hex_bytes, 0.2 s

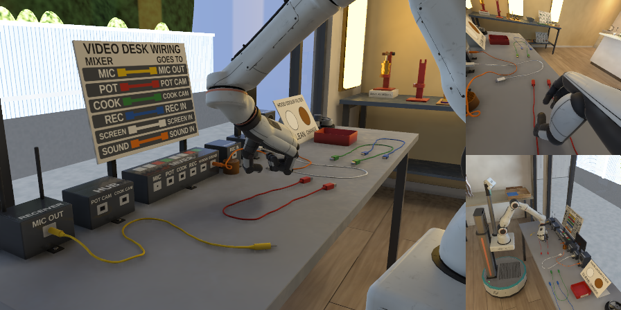R 90 306 1017, -8 91 40, 97 -2 26, 13, tips 24 43 155, 24 91 156, 9 62 106, -14 57 93, -30 56 84. Base. Camera 372, 0 25 97, 100 0 0

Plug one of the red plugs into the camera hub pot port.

85B89882F7527EF9A6E8E800800800800800800800800800800800800800800800800800800
